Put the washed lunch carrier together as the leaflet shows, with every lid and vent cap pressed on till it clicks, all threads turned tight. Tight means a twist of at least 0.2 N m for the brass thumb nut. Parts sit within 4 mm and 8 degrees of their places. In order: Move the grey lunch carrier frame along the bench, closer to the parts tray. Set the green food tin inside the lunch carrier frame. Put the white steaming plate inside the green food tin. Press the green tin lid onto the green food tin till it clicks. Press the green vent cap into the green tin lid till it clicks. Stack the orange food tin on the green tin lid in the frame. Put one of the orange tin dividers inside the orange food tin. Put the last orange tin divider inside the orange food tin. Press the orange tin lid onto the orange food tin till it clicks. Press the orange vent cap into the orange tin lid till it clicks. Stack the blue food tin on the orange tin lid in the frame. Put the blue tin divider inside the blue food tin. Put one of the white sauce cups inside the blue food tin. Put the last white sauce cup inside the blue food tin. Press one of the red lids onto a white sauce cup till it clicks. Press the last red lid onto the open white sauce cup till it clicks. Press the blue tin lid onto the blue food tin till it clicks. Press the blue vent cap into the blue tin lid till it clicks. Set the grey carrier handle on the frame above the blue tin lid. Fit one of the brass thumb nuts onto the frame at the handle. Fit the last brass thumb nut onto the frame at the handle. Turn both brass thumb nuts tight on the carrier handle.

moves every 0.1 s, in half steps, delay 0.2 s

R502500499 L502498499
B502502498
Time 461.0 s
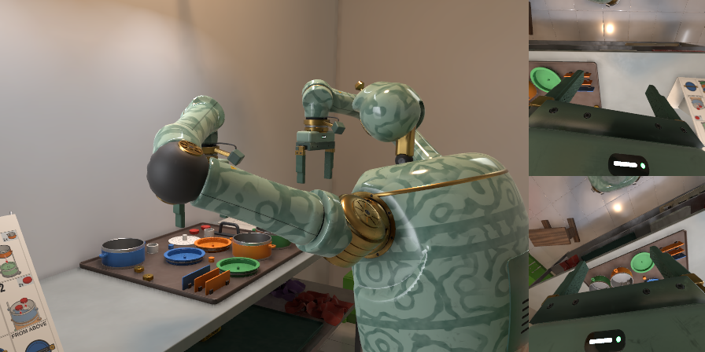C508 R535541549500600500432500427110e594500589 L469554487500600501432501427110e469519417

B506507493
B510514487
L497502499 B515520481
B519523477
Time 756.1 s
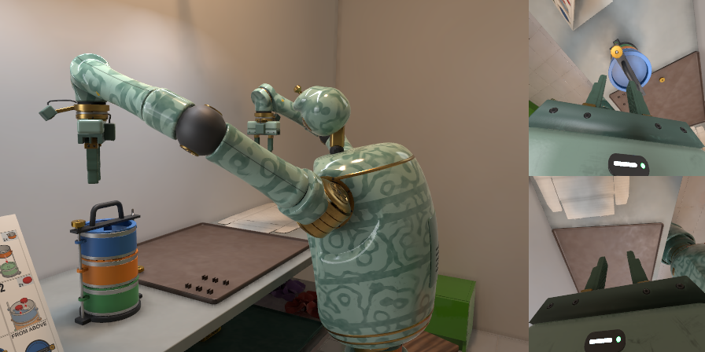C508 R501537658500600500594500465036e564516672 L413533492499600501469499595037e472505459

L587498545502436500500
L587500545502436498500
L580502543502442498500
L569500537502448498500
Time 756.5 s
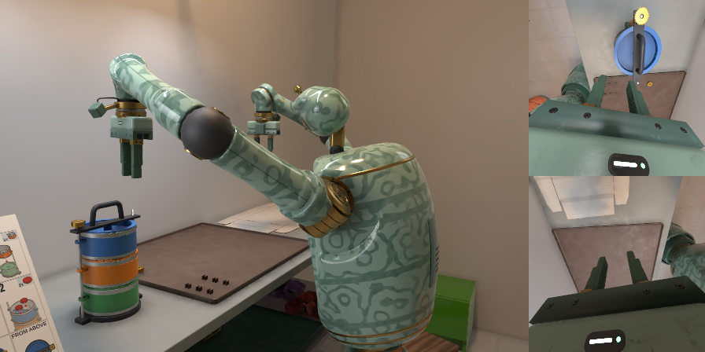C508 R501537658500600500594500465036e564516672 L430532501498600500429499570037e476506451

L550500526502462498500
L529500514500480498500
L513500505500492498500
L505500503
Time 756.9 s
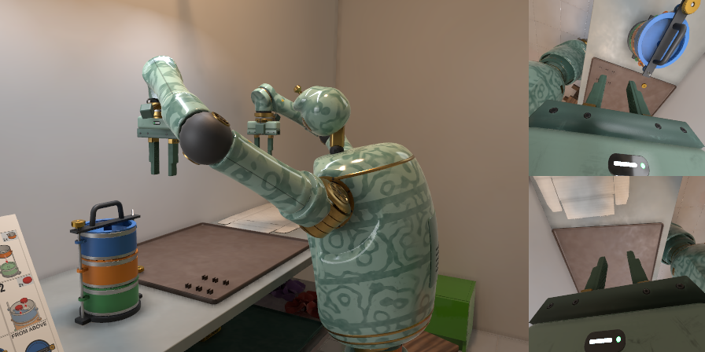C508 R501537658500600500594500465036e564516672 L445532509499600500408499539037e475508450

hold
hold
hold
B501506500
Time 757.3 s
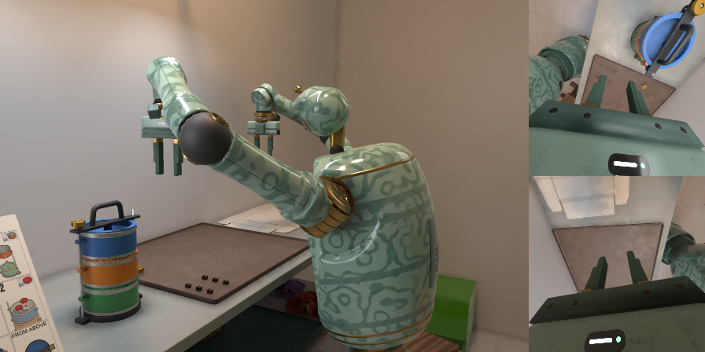C508 R501537658500600500594500465036e564516672 L446532510500600500406500535037e475508451

B503516500
B505527500
B507537500
B509545500
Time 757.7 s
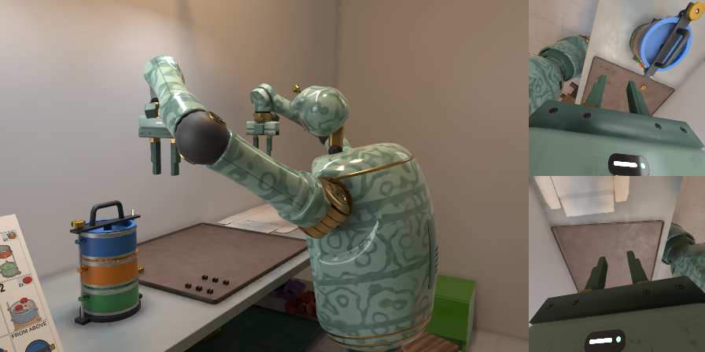C508 R499537655500600499594500465036e563516670 L444532506500600499406500535037e473508448

B511552500
B512558500
B512562500
B512565501
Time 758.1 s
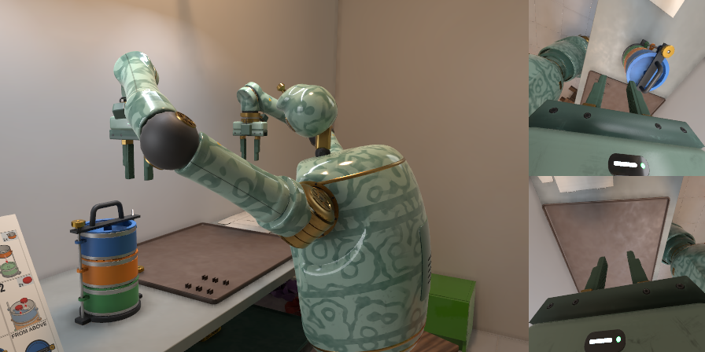C508 R488537636500600499594500465036e552516653 L433532488500600500406500535037e463508431

B512563501
B512561500
B512557500
B510551500
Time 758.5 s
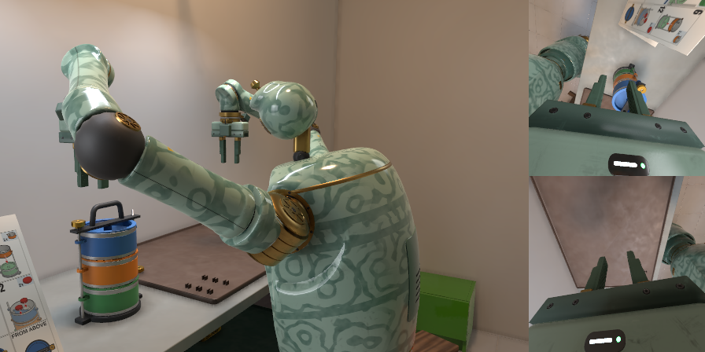C508 R472537611500600500594500465036e537516629 L418532463500600500406500535037e448509407

B509544500
B507534500
B505523501
B502513500
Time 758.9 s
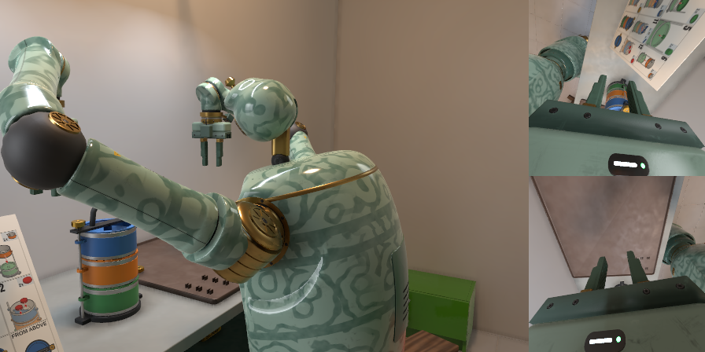C508 R461537592500600500594500465036e525516609 L406533444500600500406500535037e435509387

hold
hold
hold
hold
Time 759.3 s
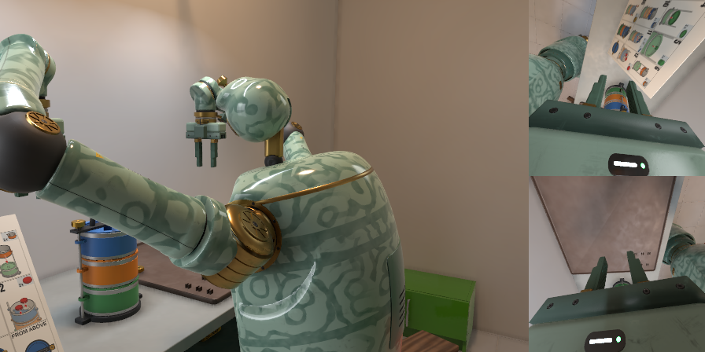C508 R458537588500600500594500465036e521516603 L404532440500600500406500535037e432509381

hold
hold
hold
hold
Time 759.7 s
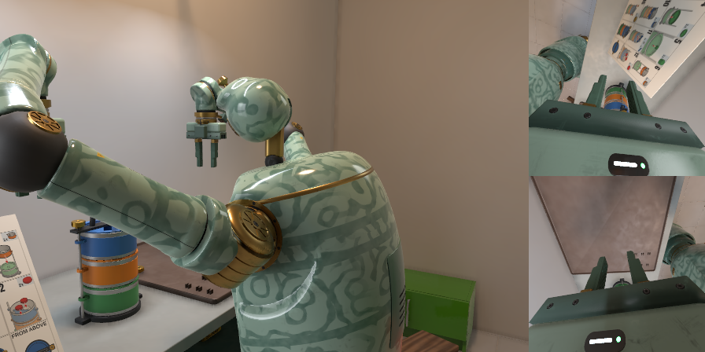C508 R458537589500600500594500465036e521516603 L404533440500600500406500535037e432509381

hold
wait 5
R493510495500496500509
R483522489500490500500
R471540479500484500500
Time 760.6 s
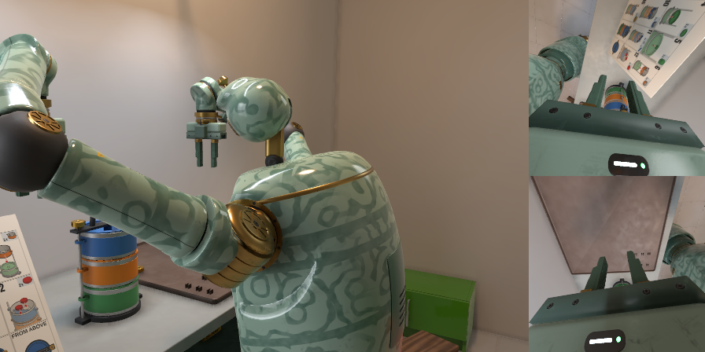C508 R458537589500600500594500466036e521516603 L404532440500600500406500535037e432509381

R457558470500476500500
R450570465500472500500
R445574462500470500500
R445574462498468502500
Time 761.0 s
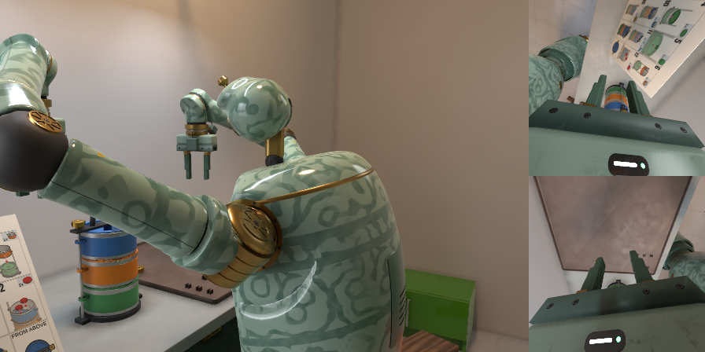C508 R451548584501600500598499480045e515520604 L404532440500600500406500535037e432509381

R445574462498468502500
R443576463500468502500
R443576463500468502500
R443576463500468500500
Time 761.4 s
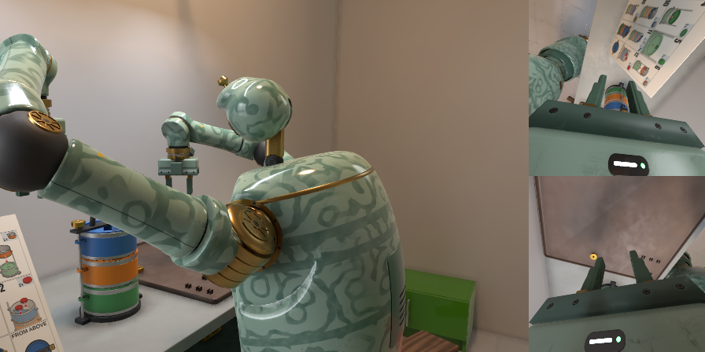C508 R438565575501600500600499504045e504528603 L404532440500600500406500535037e432508381

R443576463500470500500
R443576463500468502500
R443576463500468502500
R446576466500470502500
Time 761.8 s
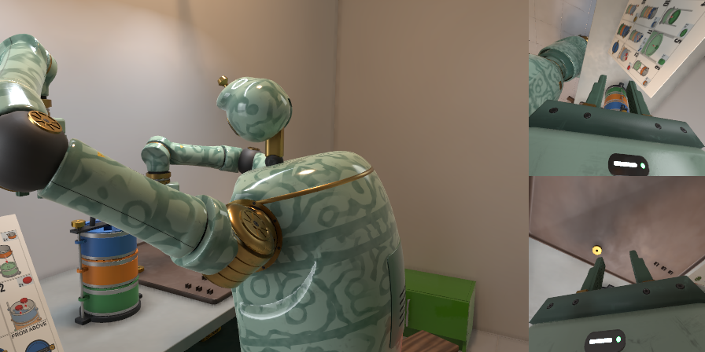C508 R425582567501600500596499527045e492535598 L404532440500600500406500535037e432508381

R451576469500470502500
R469562480500480502500
R486548491
R496526499
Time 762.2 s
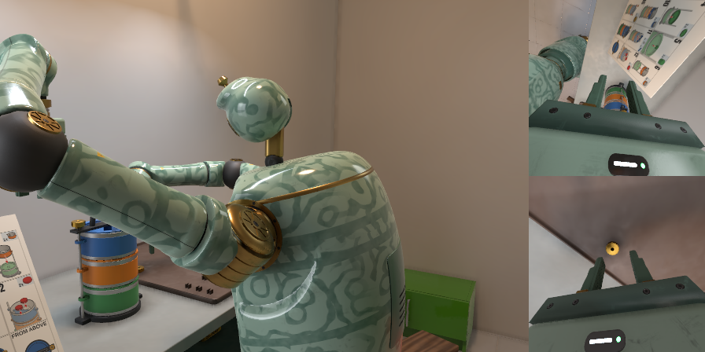C508 R414598560501600500588499548045e480543591 L404533440500600500406500535037e432508381

hold
hold
hold
hold
R501510504498500500500
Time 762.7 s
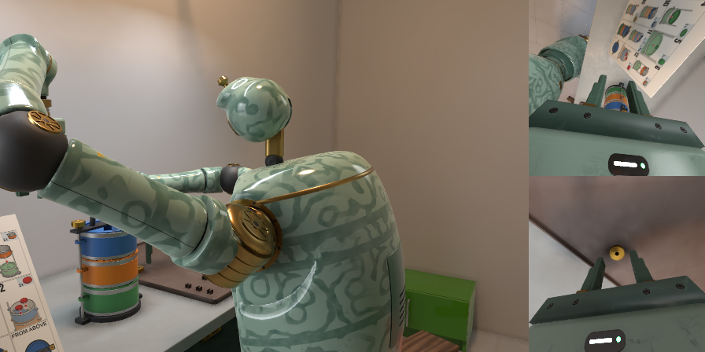C508 R413603559500600501587500549045e479547590 L404532440500600500406500535037e432508381

R499520506
R499524506
R500522502
R502512500
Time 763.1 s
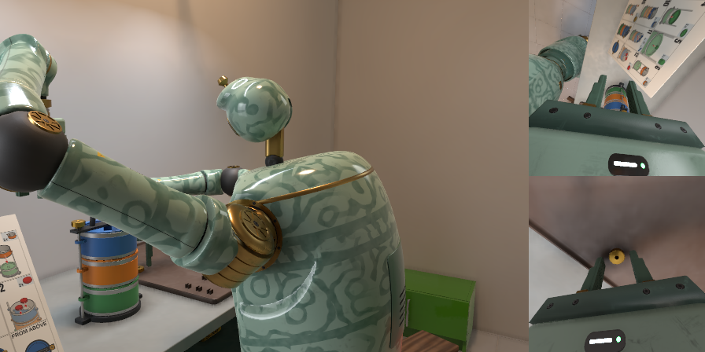C508 R413606560500600500587500549045e479549590 L404532440500600500406500535037e432509381

hold
hold
R500500500500500500460
R500500500500500500460
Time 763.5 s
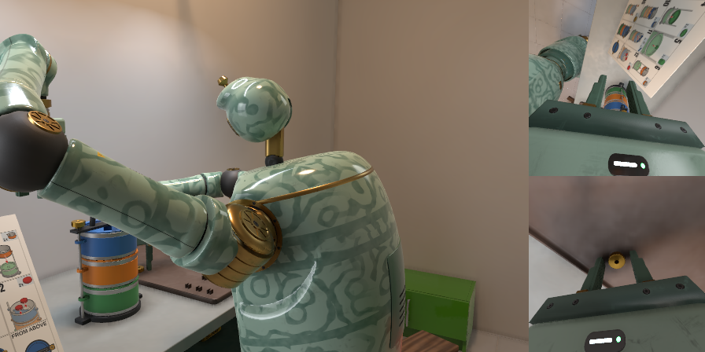C508 R413609560500600500587500549045e479550590 L404532440500600500406500535037e432509381

R502498500500500500470
hold
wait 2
R500476498
R499450496500502500500
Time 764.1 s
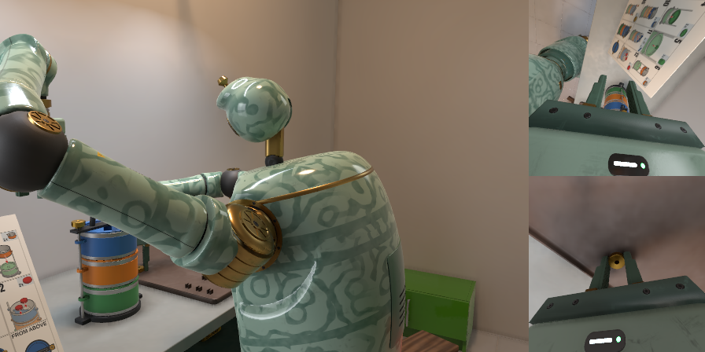C508 R413609560500600500587500549026e479550590 L404532440500600500406500535037e432509381

R498426490500514500500
R494410483500528500500
R491402477500534500500
R491402473502538500500
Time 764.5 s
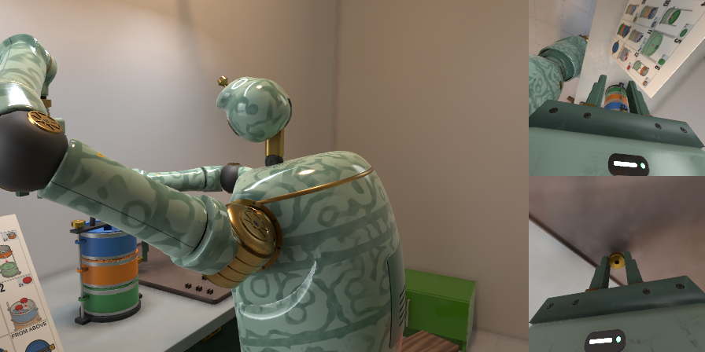C508 R413599559500600500589500545026e479545590 L404532440500600500406500535037e432509381

R492402473502540500500
R492402473500538500500
R491402473500538500500
R491402473500540500500
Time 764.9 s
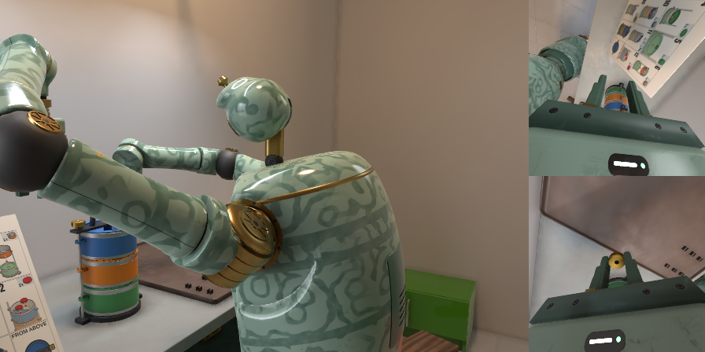C508 R411578554500600500598500518026e475534585 L404533440500600500406500535037e432508381

R492402473500540502500
R493406475500538500500
R493414477500534500500
R494428479502528500500
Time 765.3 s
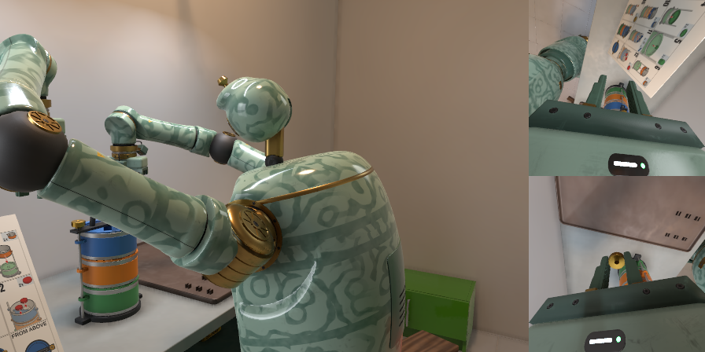C508 R409556548500600500599500488026e473521577 L404533440500600500406500535037e432508381

R495452487502518502500
R499474494500510502500
R502488500
R502496500
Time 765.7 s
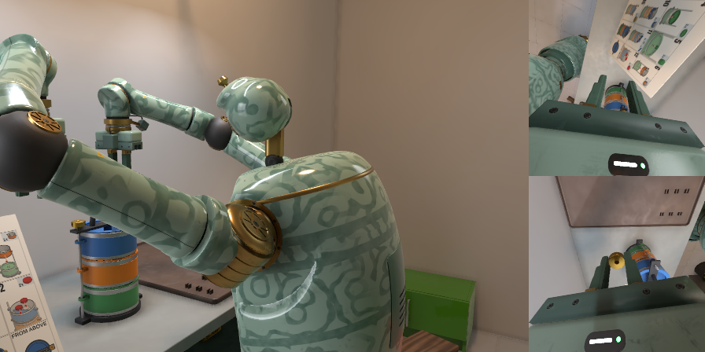C508 R407541543500600501594500467026e471511567 L404532440500600500406500535037e432508381

hold
hold
hold
hold
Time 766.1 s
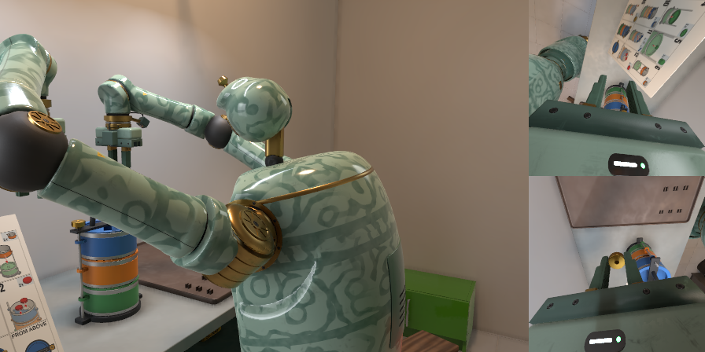C508 R408540543500600500594500465026e471511567 L404532440500600500406500535037e432509381

B498505497
B494513493
B490522488
B487530483
B485537479
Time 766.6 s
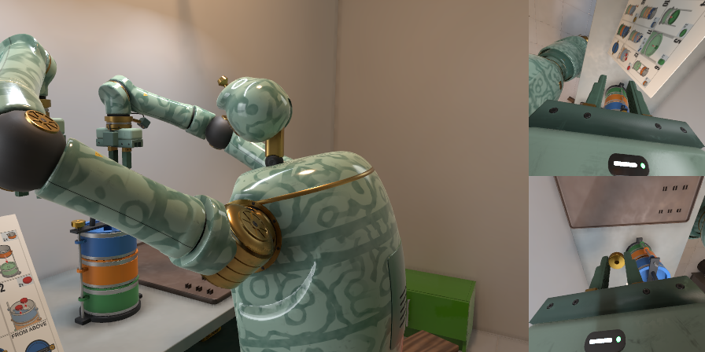C508 R408540542500600500594500465026e472511565 L404533439500600499407500536037e431509379

B483541477
B482544476
B481544475
B482542476
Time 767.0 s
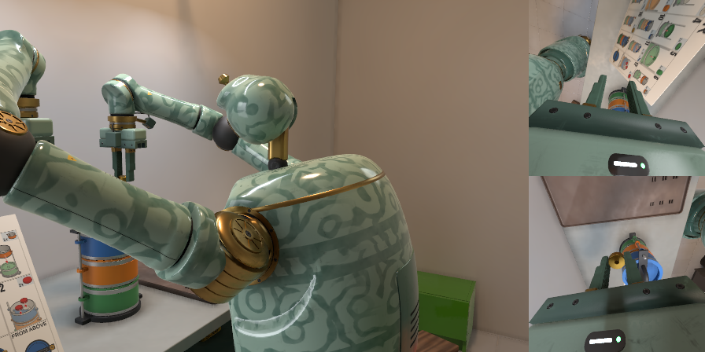C508 R414540533500600500591500459026e479511552 L403532430500600500409500542037e427508369

B484538479
B486533482
B489526485
B493517490
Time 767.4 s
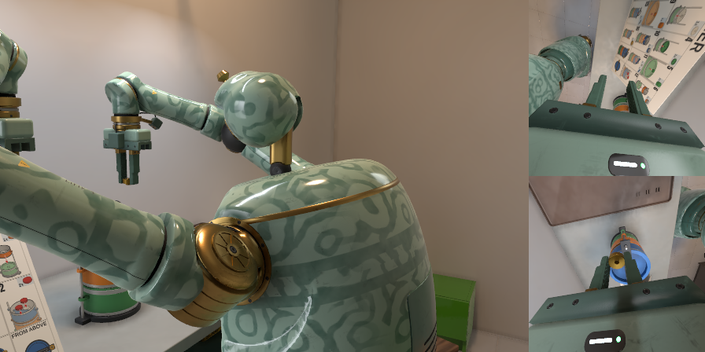C508 R420540521500600500588501453026e486511535 L401532419500600500412500548037e421508357

B496508495
hold
hold
hold
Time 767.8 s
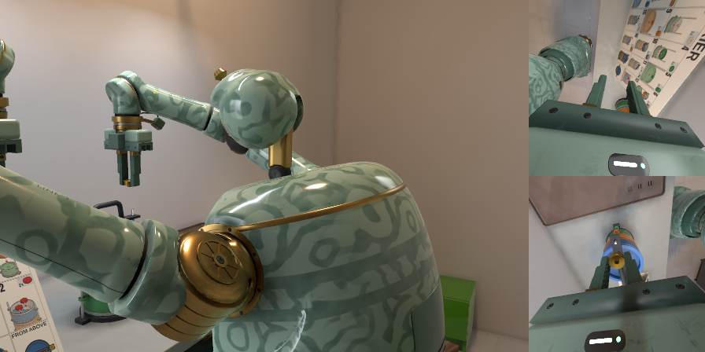C508 R422540515500600500586500450026e489511528 L400533415500600500414500551037e418509352

hold
R502498499500492500500 L503500512500494500500
R503498501500484500500 L504502531500488500500
R501498504500474500500 L504506559500478500500
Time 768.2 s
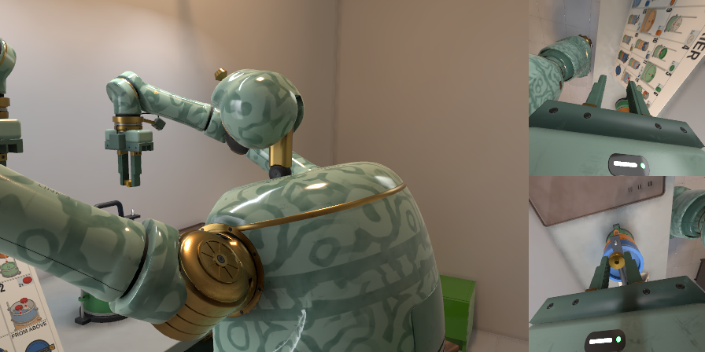C508 R422540516500600500586500450026e489511528 L400533415500600500414500551037e418509352

R501500502500462500500 L506508580501468502500
R503500501500456500500 L506510592501462502500
R503498503500454500500 L508510596500460500500
R503498503500454500500 L507512598502460499500
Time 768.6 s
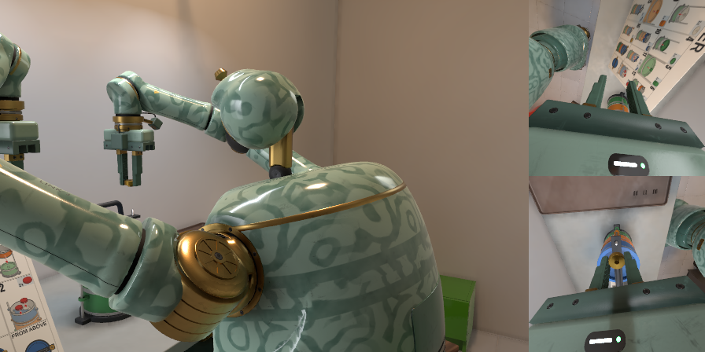C508 R422540516500600500595500468026e489510528 L401534427500600500407500536037e414508362

R503498501500454500500 L507512598503460501500
R503500501500454500500 L507510598501460502500
R503500501499454498500 L507510600501460502500
R503500501499454498500 L507510600503460501500
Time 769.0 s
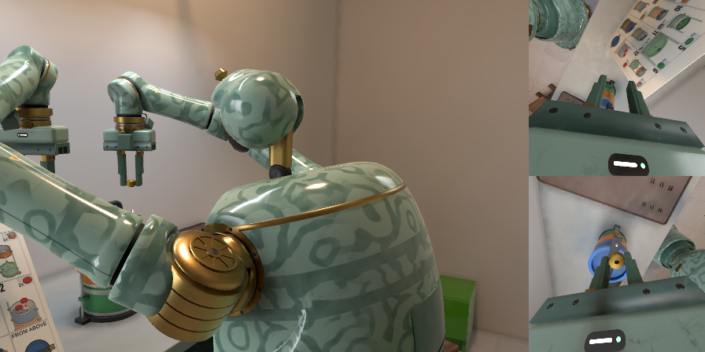C508 R422540517500600500600500503026e490509528 L402536448500600499400500506037e412509382

R501502502500458500500 L507510598503460501500
R501512502500472500500 L506512597501460502500
R503522503498488501500 L507516588501462502500
R503516501498496501500 L505526561503474503500
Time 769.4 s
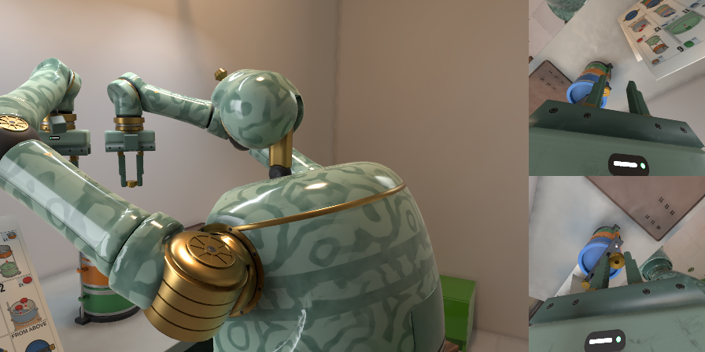C508 R422541517500600500593500537026e490508528 L403539470501600499403501476037e416511405

R502504499 L501532530
L498520507501498502500
L500506500
hold
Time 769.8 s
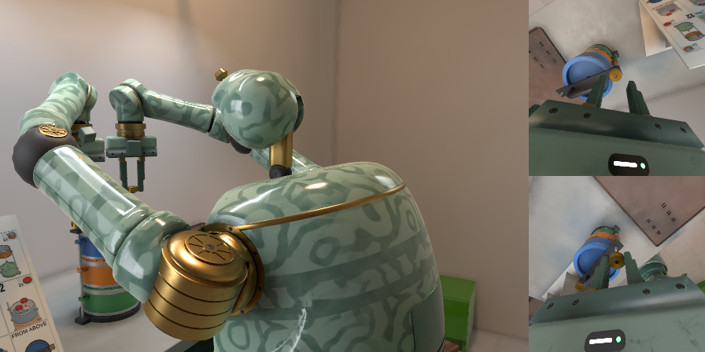C508 R423544518500600499591500542026e491510530 L404545484500600500409500458037e420515418

hold
hold
hold
R502504499
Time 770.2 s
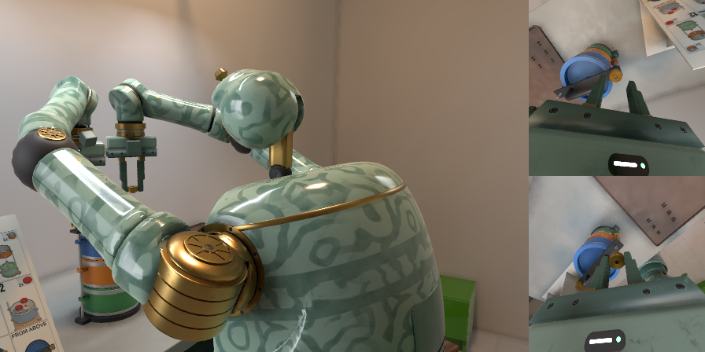C508 R423544518500600499591500542026e491510530 L404546485500600500409500458037e420515418

R502508499
R502510499500498500500
R502510499
R502510499
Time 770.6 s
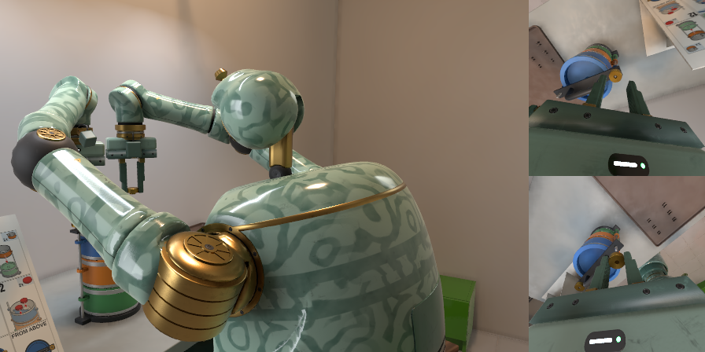C508 R423545518500600499591500542026e491511531 L404546484500600500409500458037e420515418

R500510500
R500510500
R501508497
R501508497
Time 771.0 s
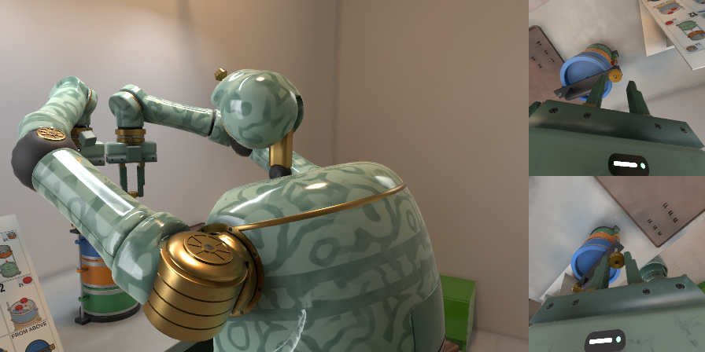C508 R423548518500600499590500543026e491512532 L404546484500600500409500458037e420515418

R502510499
R502510499
R502510499
R502510499
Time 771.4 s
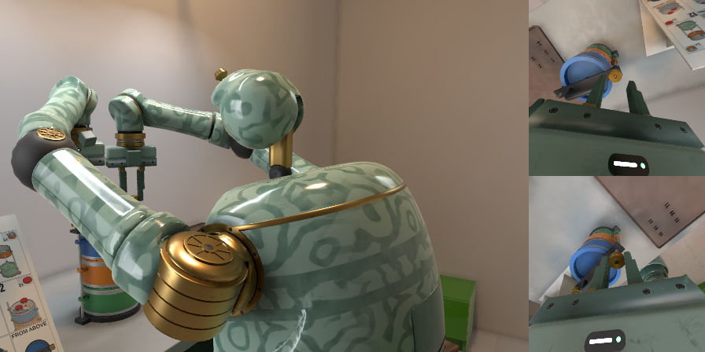C508 R422550518500600499590500543026e491514533 L404546484500600500409500458037e420515418

R502510499
R502510499502500499500
R500510500
R499510498
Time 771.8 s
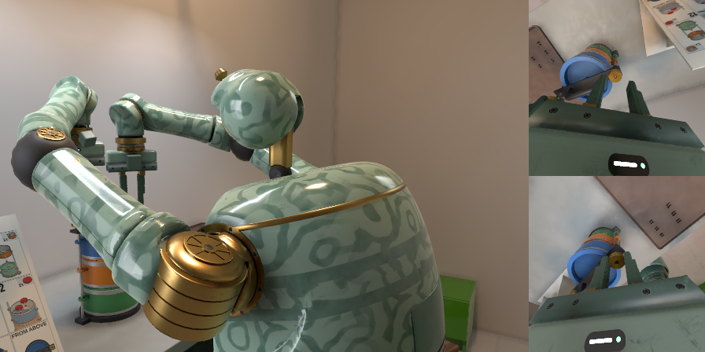C508 R423552518500600499590500543026e491515534 L404546484500600500409500458037e420515418

R501510497
R502498499
hold
hold
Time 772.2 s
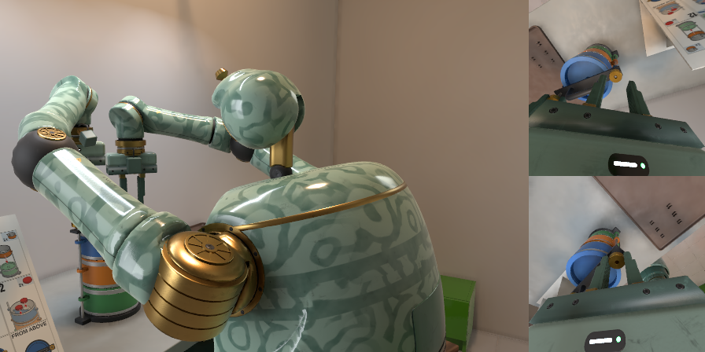C508 R423554518500600500590500543026e491516534 L404545484500600500409500458037e420515418

hold
hold
hold
hold
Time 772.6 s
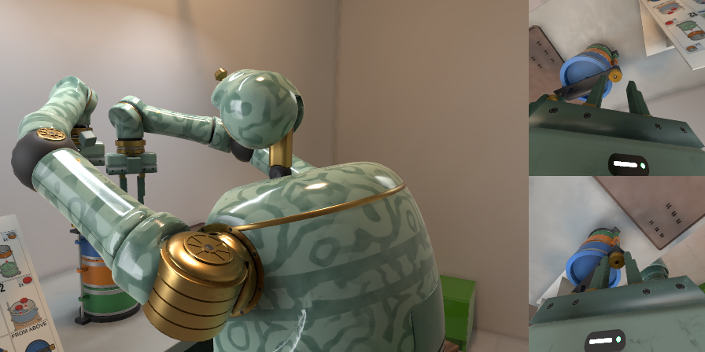C508 R423554518501600500590499543026e491516534 L404546484500600500409500458037e420515418

R500498500499500503500
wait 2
R501498502
R501502502
R500508500
